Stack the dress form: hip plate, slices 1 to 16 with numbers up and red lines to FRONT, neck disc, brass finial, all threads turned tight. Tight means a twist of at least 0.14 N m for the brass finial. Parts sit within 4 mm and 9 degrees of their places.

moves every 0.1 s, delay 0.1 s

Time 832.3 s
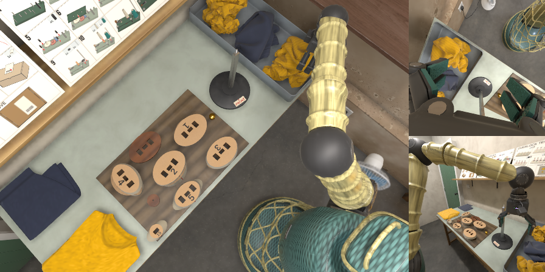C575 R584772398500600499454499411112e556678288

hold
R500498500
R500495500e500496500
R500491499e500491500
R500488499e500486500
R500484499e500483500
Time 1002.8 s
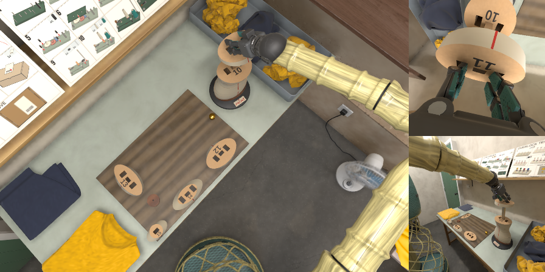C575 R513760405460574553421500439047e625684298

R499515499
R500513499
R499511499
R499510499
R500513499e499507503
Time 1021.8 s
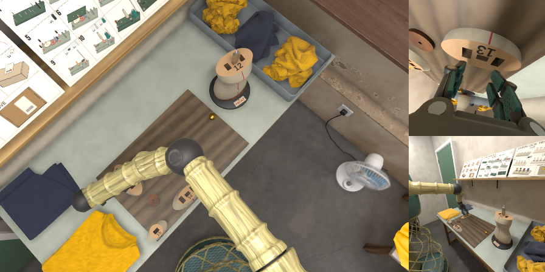C575 R403848292548574547430500571055e472739296

R500513500
R500511499
R499506499
hold
hold
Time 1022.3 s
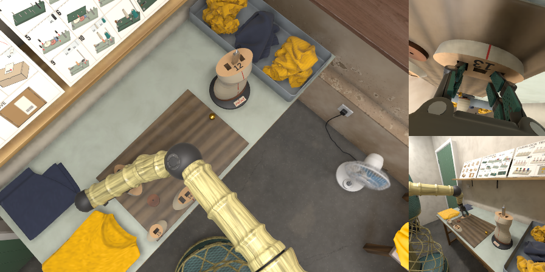C575 R402854292548574547430500572055e471744294

hold
hold
hold
R500500501
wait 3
R500500500500500500460
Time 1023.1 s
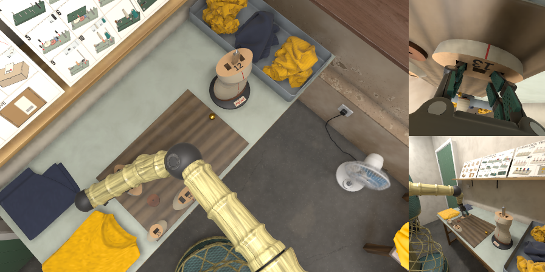C575 R402854292548574547430500572055e471744294

R500500500500500500460
R501500500500500500460
R501500500500500500490
R500496500500500500490
R500490499500500500490
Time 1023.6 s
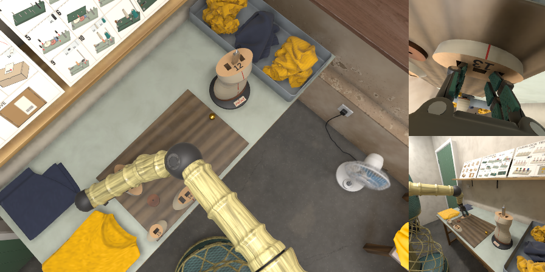C575 R402854292548574547430500572047e471744294

R500480499
R500470500
R502459503
R507450507
R515448516499499500500
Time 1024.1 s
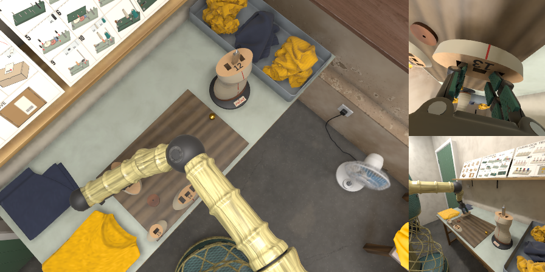C575 R403838293547574547430499571047e473734298

R525451525499498499500e532462524
R533457532500495499500e540464526
R535462536500491499500
R536464538500486499500
R537466538500483500500
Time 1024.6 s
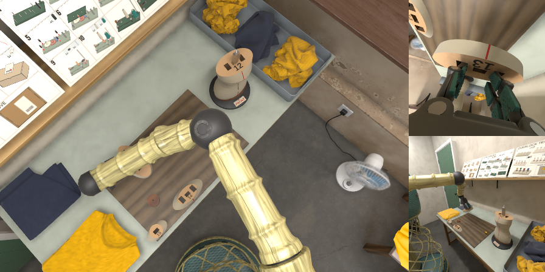C575 R418814309542575552422500562047e491713310

R537465538500482500500
R538465539500482499500e560463514
R538465539500482499500e564466511
R537466538500481499500
R536465537501481500500
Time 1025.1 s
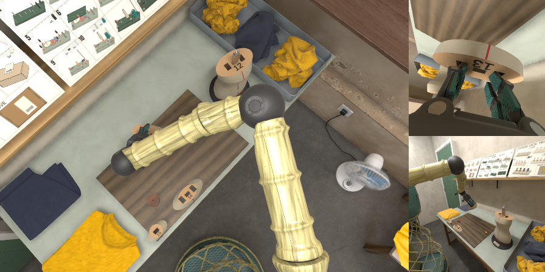C575 R439796331521575563405500531047e523692319

R536466537501482500500
R537465537500482500500e574478496
R537466537500482500500
R537466538500482500500
R537466537500483500500
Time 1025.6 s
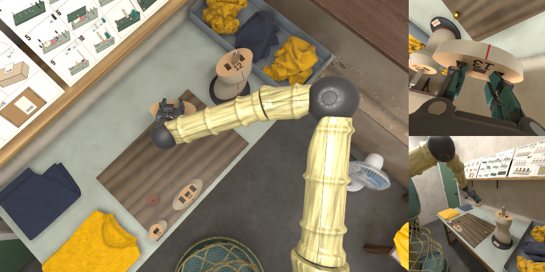C575 R456779349500575567400500500047e561677318

R538467537500483500500e571492481
R538469538500483499500e567499480
R540473540500483499500
R542477540500483500500
R544482540500483500500
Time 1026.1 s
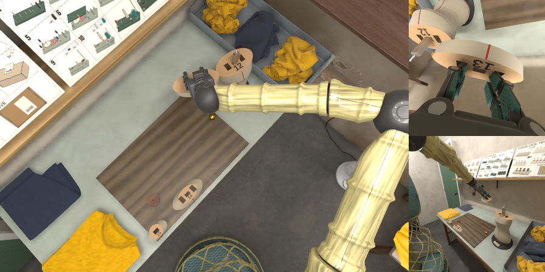C575 R479761373476575562407500464047e598673308

R545486540500483500500e545511480
R543491541500486500500e536514485
R545497540500490500500
R541499537501493500500
R534500530
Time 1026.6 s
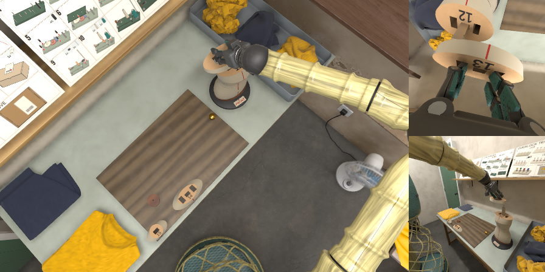C575 R503756396461575553419499441047e620678299

R525501521500499499500
R515504513500500499500
R507504507
hold
R499500500
